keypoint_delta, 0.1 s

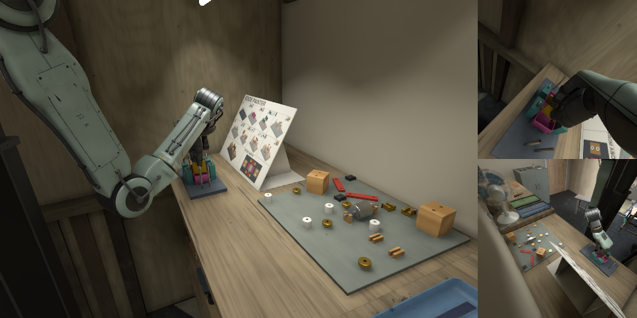R -169 356 909, -2 100 2, -40 -3 92, 0, tips 20 45 148, 30 64 150, 7 61 150, -13 51 67. Base. Camera 1277, -2 37 93, 100 7 0

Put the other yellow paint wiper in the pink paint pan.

R500504500t501516494i499492497m499490495r500499501 B500500500
